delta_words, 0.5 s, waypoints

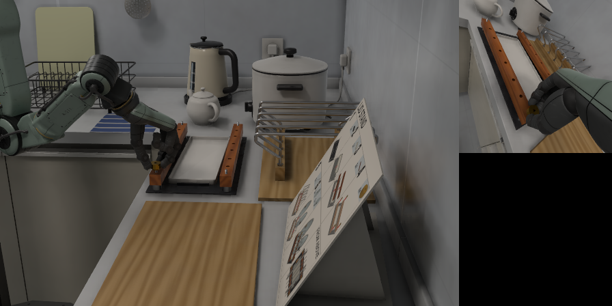R -186 504 1309, 0 100 1, 85 0 52, 17, tips 20 38 148, 31 74 150, 8 74 149, -13 52 67. Base. Camera 583, -1 35 94, 100 1 0

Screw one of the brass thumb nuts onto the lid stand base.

R down 3 cw 4 close 15t501516495i498490497m500493497r500500500 B500500500
